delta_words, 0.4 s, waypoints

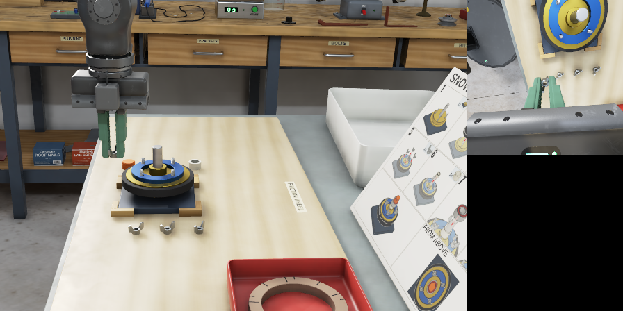R -176 360 916, 0 100 -1, 100 0 2, 11. Base. Camera 500, 1 37 93, 100 -4 0

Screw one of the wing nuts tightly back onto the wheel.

R right 15 up 2 away 55 ccw 44 close 11 B500500500
